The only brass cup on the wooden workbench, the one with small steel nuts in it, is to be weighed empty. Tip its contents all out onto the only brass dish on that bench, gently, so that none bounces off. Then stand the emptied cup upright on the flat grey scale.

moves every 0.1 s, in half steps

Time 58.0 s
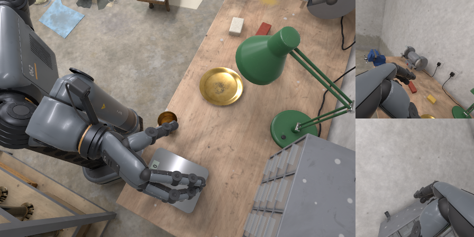C568 R498596271588542525534483408096t517487622i529606624m506607625r482607621e449667307 L481613403558558443431497427096t517513622i529394624m506393625r482393621e379622472

hold
R506506499500498500500
R514518501499494502500
R530538501498488503500
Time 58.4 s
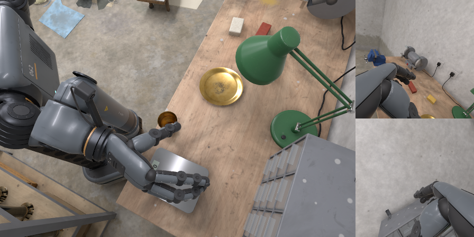C568 R500599271586543527537482409096t517487622i529606623m506607625r482607621e448668307 L481613403558558443431497427096t517513622i529394624m506393625r482393621e379622472

R543560500496480505500e463542499
R549578502494474508500e449558468
R548588507494470508500e435568440
R540592511494468508500e424566426
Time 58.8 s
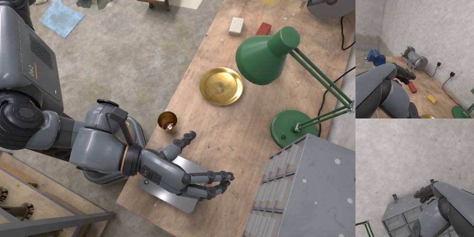C568 R510617273577548542556481419096t517487622i529606623m506607625r482607621e438679301 L481613403558558443431497427096t517513622i529394624m506393625r482393621e379622472

R529592515493466509500e420556427
R515590519493464509500e426542448
R507588523494464508500e427536454
R496584528494464508500e433530466
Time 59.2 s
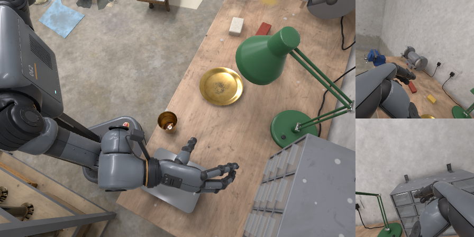C568 R512636278561555557576482437096t517487622i529606623m506607625r482607621e422689288 L481613403558558443431497427096t517513622i529394624m506393625r482393621e379622472

R488584529493464509500e438524475
R478578531493466509500e434518464
R471576534493466509500e435514467
R463570535493464509500
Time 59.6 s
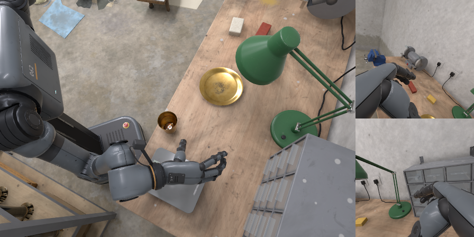C568 R506653285541562567590484460096t517487622i529606623m506607625r482607621e407694282 L481613403558558443431497427096t517513622i529394624m506393625r482393621e379622472

R459566537493464509500
R457564540493464509500e445504473
R457560540494464511500e444498461
R452558539494464511500e452496470
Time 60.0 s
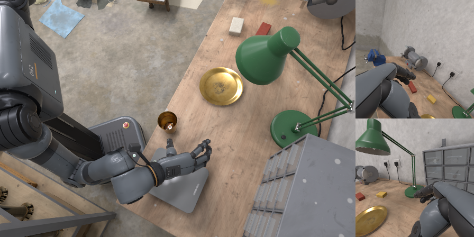C568 R496667294518567572598489485096t517487622i529606623m506607625r482607621e396695277 L481613403558558443431497427096t517513622i529394624m506393625r482393621e379622472

R453552537493466509500
R455550538493466509500
R459546539493464509500
R467540535494466508500
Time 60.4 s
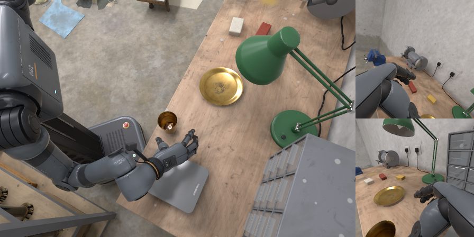C568 R486678302495572570599495511096t517487622i529606623m506607625r482607621e390694274 L481613403558558443431497427096t517513622i529394624m506393625r482393621e379622472

R475534529494470508500
R482528524497476508500
R491520518496486505500
R496512512498494503500
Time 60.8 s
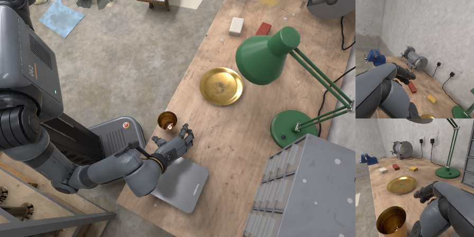C568 R482683307482573566596500526096t517487622i529606623m506607625r482607621e390693272 L481613403558558443431497427096t517513622i529394624m506393625r482393621e379622472

hold
hold
R500500500
R498506509t500504501i500496501m500495500r500495500
R494512521
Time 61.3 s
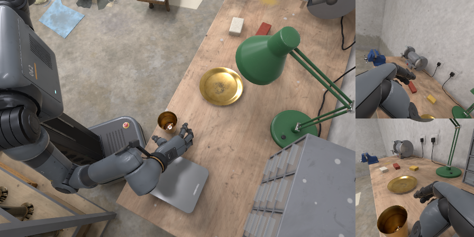C568 R482684308482573566596500526096t517488622i529605624m506606625r482605621e390693272 L481613403558558443431497427096t517513622i529394624m506393625r482393621e379622472

R490522533i500496501m500495500r500495500
R488532539t500506501i499494500m500495500r500495500
R487536540501502498500t500508501m500495500r500495500
R489534537i500496500m500495500r500495500e471502508
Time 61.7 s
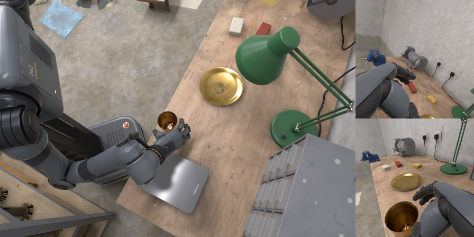C568 R480690315482573566597500526085t517496624i528597625m506599625r483598621e384695276 L481613403558558443431497427096t517513622i529394624m506393625r482393621e379622472

R492532529500500500500t500504500i500495500m500495500r500495500e476496489
R493526522t500503500i499495500m500495500r500495500e483496489
R495518514t500503500i500495500m500495500r500495500
R498510509t500504500i500495500m500495500r500495500
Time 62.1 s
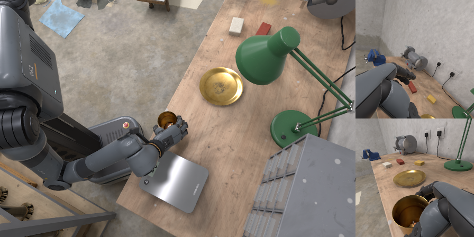C568 R478696320482573566597500526074t517501624i528591625m506593625r483592621e380694275 L481613403558558443431497427096t517513622i529394624m506393625r482393621e379622472

Ri500495500m500495500r500495500
Rt500503500i500495500m500495500r500495500
Rt499503500i500495500m500495500r500495500
Rt499503500i500495500m500495500r500495500
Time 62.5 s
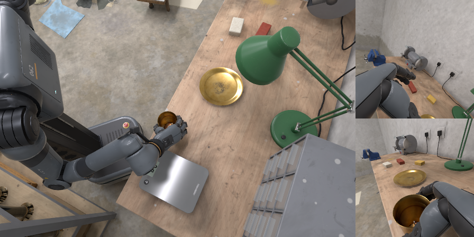C568 R478696321482573566597500526065t517505624i527585625m506586625r484586621e380694275 L481613403558558443431497427096t517513622i529394624m506393625r482393621e379622472

Rt500503500i500500501m500495500r500495500
Rt500500499i500501500m500495500r500495500
Rt500504500i500496500m500499500r500496500
Rt501515500i499490499m500497499
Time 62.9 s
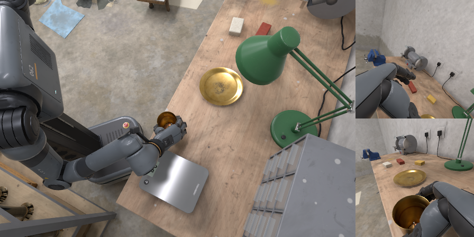C568 R478696321482573566597500526062t517505623i527584625m506583625r484580621e380694275 L481613403558558443431497427096t517513622i529394624m506393625r482393621e379622472

Rt502525499i499486499m500495499
Rt502525498m500493499
Rt502526497i499485498m500491499r500498500
Ri499484498r500497500
hold
R500498500
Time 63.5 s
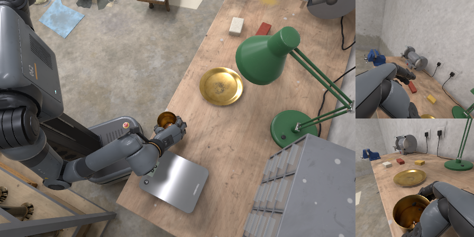C568 R478696321482573566597500526058t516508624i527582625m506583625r485576621e380694275 L481613403558558443431497427096t517513622i529394624m506393625r482393621e379622472

R500490500
R500478497
R502460491r500496499
R504446485
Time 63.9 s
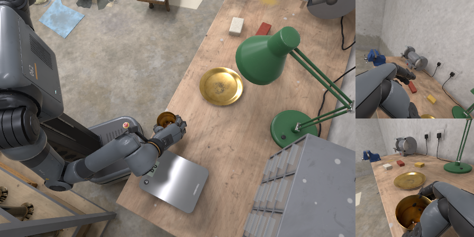C568 R478692320482573566597500526055t516510624i527580625m506583625r485576621e382694274 L481613403558558443431497427096t517513622i529394624m506393625r482393621e379622472

R503450482t503525496i499485498m500489498
R503464487
R503480492
hold
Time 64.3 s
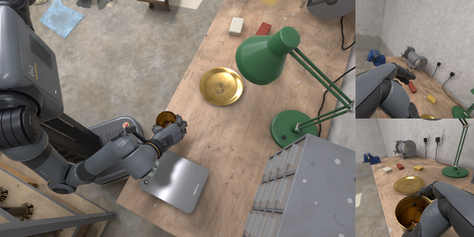C568 R479684318482573566597500526055t516509623i527580625m506582625r485576621e386693272 L481613403558558443431497427096t517513622i529394624m506393625r482393621e379622472

hold
hold
R500498510496498499500
R499498524488496499500
R502496550479492501500
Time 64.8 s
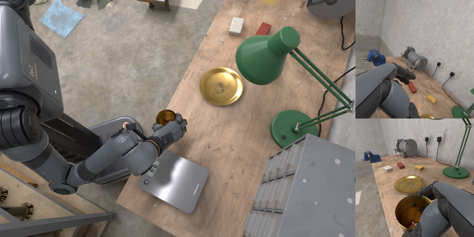C568 R479684320482576563596501527055t516509623i527580625m506582625r485576621e388693271 L481613403558558443431497427096t517513622i529394624m506393625r482393621e379622472

R506494573472488501500
R513494588466486499500
R518496595464486497500
R524500592464486497500
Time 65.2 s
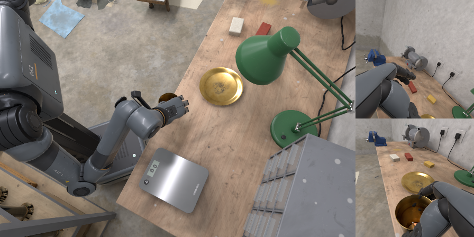C568 R481683337476588541593509536055t516509623i527580625m506582625r485576621e407690270 L481613403558558443431497427096t517513622i529394624m506393625r482393621e379622472

R531500587465486496500e609472539
R541502580465486496500
R549504571466486494500
R560506557465486493500
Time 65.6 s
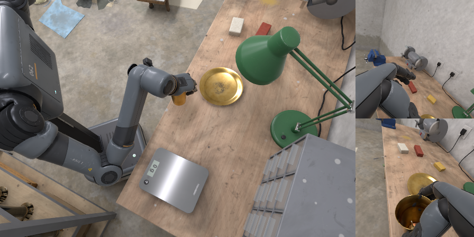C568 R490685354475596513589517543055t517509623i527580625m506582625r485576621e430683280 L481613403558558443431497427096t517513622i529394624m506393625r482393621e379622472

R568506543463486492500
R576508526466486491500
R580510514467488490500
R584512499466488489500
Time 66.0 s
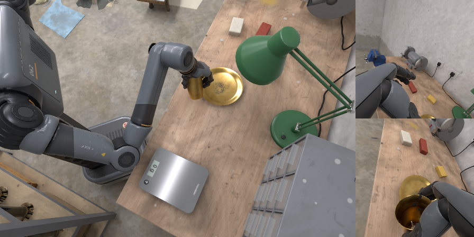C568 R506687360481597485585524546055t517509623i527580625m506582625r485575621e446671290 L481613403558558443431497427096t517513622i529394624m506393625r482393621e379622472

R588512487466486489500
R588514477466486489500
R588518472467488487500
R584520467467488487500
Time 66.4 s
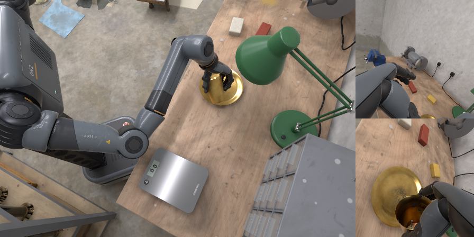C568 R523690357490592461583529547055t517509623i527580625m506582625r485575621e454660296 L481613403558558443431497427096t517513622i529394624m506393625r482393621e379622472

R574522466467488487500
R560522471467488484500
R546522480467488484500
R525520494467490484500
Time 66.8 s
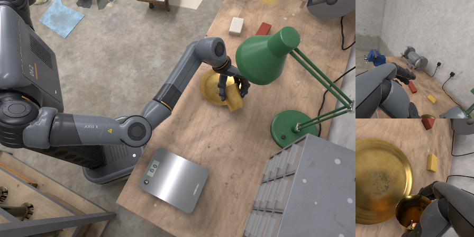C568 R540694349504577437583533546055t517509623i527580625m506582625r485575621e457654302 L481613403558558443431497427096t517513622i529394624m506393625r482393621e379622472

R509518505467490484500
R499512512468490485500
R495506514468492485500
R493502512471494485500
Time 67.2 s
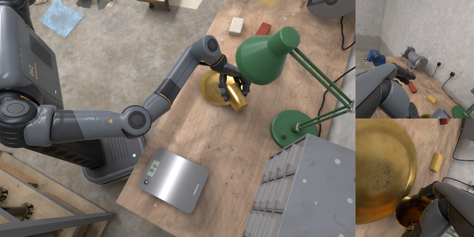C568 R541696350517558420584534543055t517509623i527580625m506582625r485575621e457654309 L481613403558558443431497427096t517513622i529394624m506393625r482393621e379622472

R493500509475496486500
R494498508477496487500
R495500509476496489500
R494500511477498490500
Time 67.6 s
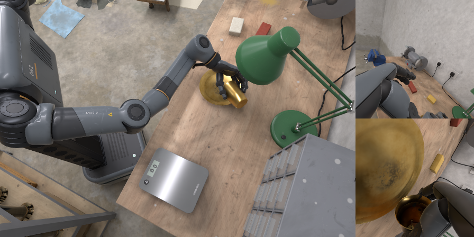C568 R540696351524543413586533539055t517509623i527580625m506582625r485575621e455654314 L481613403558558443431497427096t517513622i529394624m506393625r482393621e379622472

R494498511479500488500
R494498508479500488500
R494498508479500488500
R495498509479500488500
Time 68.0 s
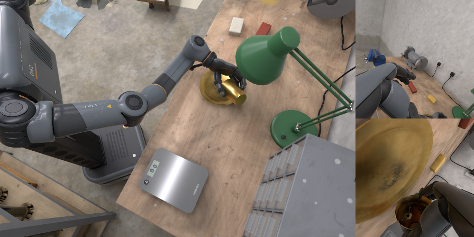C568 R539695353527526407588532534055t517509623i527580625m506582625r485575621e453655321 L481613403558558443431497427096t517513622i529394624m506393625r482393621e379622472

R495500509482500491500
R495500506488498493500
R498498503492498494500
hold
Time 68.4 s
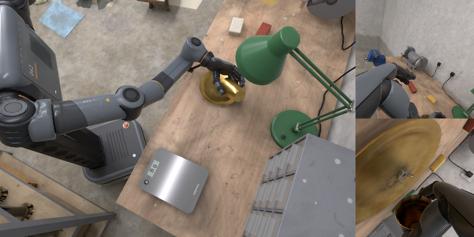C568 R539695354528513405590530531055t517509623i527580625m506582625r485575621e451656325 L481613403558558443431497427096t517513622i529394624m506393625r482393621e379622472

hold
hold
R498494496504502501500
R496486492512504501500
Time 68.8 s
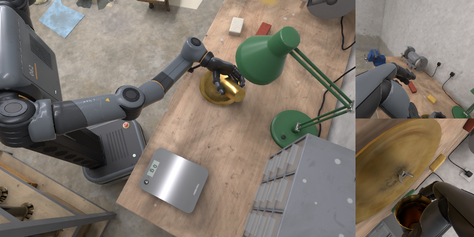C568 R539694354528513405590530531055t517509623i527580625m506582625r485575621e451655325 L481613403558558443431497427096t517513622i529394624m506393625r482393621e379622472

R494476485522506502500
R491466475529508502500t501526497i499486498e526490434
R489462466533508500500e524492423
R486462459534508501500e517496419
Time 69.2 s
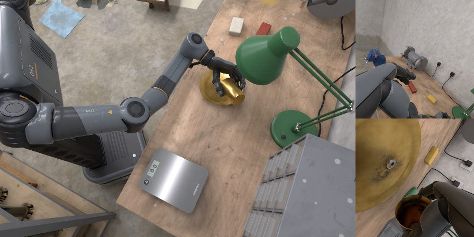C568 R537689350524532408592524532055t517509623i527580624m506582625r485575621e456654312 L481613403558558443431497427096t517513622i529394624m506393625r482393621e379622472

R483466454536510503500
R482470448537510501500
R480474444534510501500
R478474440534510501500
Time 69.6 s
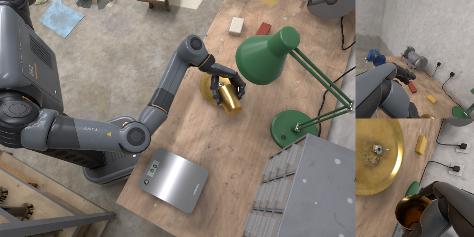C568 R533683339517556419593517532055t517509623i527580624m506582625r485575621e456656294 L481613403558558443431497427096t517513622i529394624m506393625r482393621e379622472

R476478436536510503500
R474480432536508503500
R470482431536508503500
R467486431534510501500
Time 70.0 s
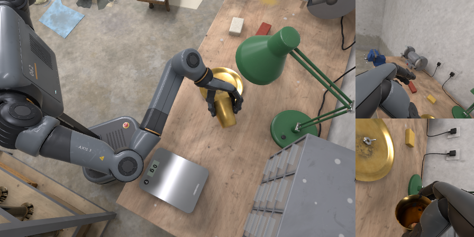C568 R529679327513574434595510530055t517509623i527580624m506582625r485575621e450659276 L481613403558558443431497427096t517513622i529394624m506393625r482393621e379622472

R466488430534510501500
R464490429536510503500
R464490429536510503500e441512426
R462494432534508501500
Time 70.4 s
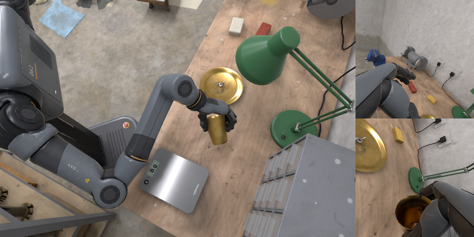C568 R520677311507591459597503524055t516509623i527580624m506582625r485575621e439663260 L481613403558558443431497427096t517513622i529394624m506393625r482393621e379622472

R459494433534508501500
R457496434536508503500
R456498436536508503500
R455502437535510504500
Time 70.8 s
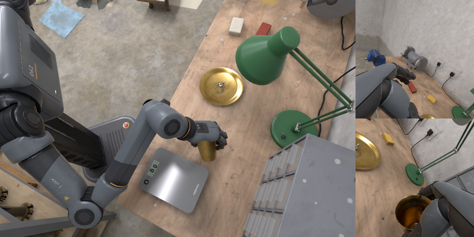C568 R511677297505599485598498519055t516509623i527580624m506582625r485575621e421668248 L481613403558558443431497427096t517513622i529394624m506393625r482393621e379622472

R457504438533510503500
R459504443534508501500
R456506446536508503500
R455508447536510503500
